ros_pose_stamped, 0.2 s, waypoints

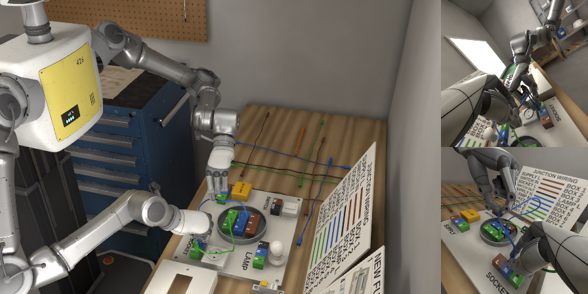R 519 -82 66, -10 34 -93, 93 38 3, 0, tips 17 40 134, 18 61 135, 7 48 68, -11 46 60. L 536 -5 142, 7 -34 -94, -21 92 -35, 0, tips 19 -46 123, 19 -59 125, 7 -48 68, -11 -46 60. Base. Camera 912 -895 966, -30 77 -56, 94 35 -3
right_pose: {position: {x: 0.5189, y: -0.0816, z: 0.0665}, orientation: {x: -0.547, y: -0.818, z: -0.114, w: 0.140}}
right_gripper: {position: 0.0000}
right_thumb: {thumb_x: 0.0169, thumb_y: 0.0402, thumb_z: 0.1337}
right_index: {index_x: 0.0177, index_y: 0.0611, index_z: 0.1354}
right_middle: {middle_x: 0.0068, middle_y: 0.0484, middle_z: 0.0678}
right_ring: {ring_x: -0.0109, ring_y: 0.0463, ring_z: 0.0600}
left_pose: {position: {x: 0.5364, y: -0.0052, z: 0.1424}, orientation: {x: -0.109, y: 0.978, z: -0.175, w: 0.019}}
left_gripper: {position: 0.0000}
left_thumb: {thumb_x: 0.0188, thumb_y: -0.0457, thumb_z: 0.1234}
left_index: {index_x: 0.0192, index_y: -0.0586, index_z: 0.1246}
left_middle: {middle_x: 0.0072, middle_y: -0.0484, middle_z: 0.0677}
left_ring: {ring_x: -0.0107, ring_y: -0.0463, ring_z: 0.0601}
base: {forward: 0.0000, left: 0.0000, turn_left: 0.000}

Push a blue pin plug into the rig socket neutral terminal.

right_pose: {position: {x: 0.5188, y: -0.0817, z: 0.0612}, orientation: {x: -0.547, y: -0.817, z: -0.114, w: 0.140}}
right_thumb: {thumb_x: 0.0219, thumb_y: 0.0772, thumb_z: 0.1147}
right_index: {index_x: 0.0252, index_y: 0.0246, index_z: 0.1144}
right_middle: {middle_x: 0.0067, middle_y: 0.0479, middle_z: 0.0680}
right_ring: {ring_x: -0.0109, ring_y: 0.0457, ring_z: 0.0603}
left_pose: {position: {x: 0.5364, y: -0.0053, z: 0.1423}, orientation: {x: -0.108, y: 0.978, z: -0.174, w: 0.019}}
left_thumb: {thumb_x: 0.0207, thumb_y: -0.0632, thumb_z: 0.1152}
left_index: {index_x: 0.0225, index_y: -0.0429, index_z: 0.1154}
left_middle: {middle_x: 0.0072, middle_y: -0.0482, middle_z: 0.0675}
left_ring: {ring_x: -0.0106, ring_y: -0.0459, ring_z: 0.0603}
